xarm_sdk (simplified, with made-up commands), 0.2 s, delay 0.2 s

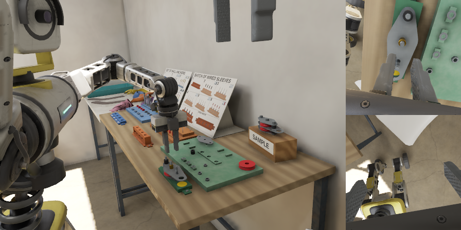R 398 -242 1310, 0 0 -100, 0 -100 0, 110. L 358 259 954, 0 0 -100, 97 23 0, 23. Base. Camera 257 -578 1308, 13 95 -27, 98 -16 -9
right.set_servo_cartesian([397.9, -241.6, 1310.0, 179.9, 0.0, -0.1])
right.set_gripper_position(850)
left.set_servo_cartesian([358.3, 258.9, 954.5, -180.0, -0.2, 103.1])
left.set_gripper_position(175)
base.move(0.0, 0.0, 0.0)

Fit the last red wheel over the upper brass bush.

right.set_servo_cartesian([397.6, -243.9, 1310.0, 180.0, -0.1, -0.1])
left.set_servo_cartesian([358.6, 257.5, 954.5, -179.9, -0.3, 103.1])
base.move(0.0, -0.1, -8.0)
